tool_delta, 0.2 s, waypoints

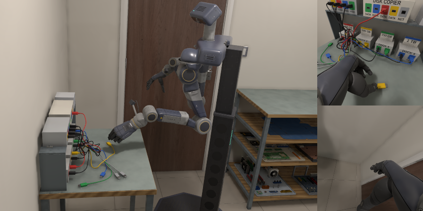R 33 700 2129, 0 100 0, -95 0 30, 96, tips 15 -12 123, 21 106 124, 4 106 125, -13 107 122, -28 104 102. L -178 767 1497, -48 77 42, 66 0 75, 13, tips 15 -27 124, 15 -66 126, 6 -44 74, -10 -40 66, -22 -39 59. Base. Camera 834, 3 36 93, 100 -8 0

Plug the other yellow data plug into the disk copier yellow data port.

R500500500 L493504520490500512499t500500500i500500500m500500499r500501500l500500500
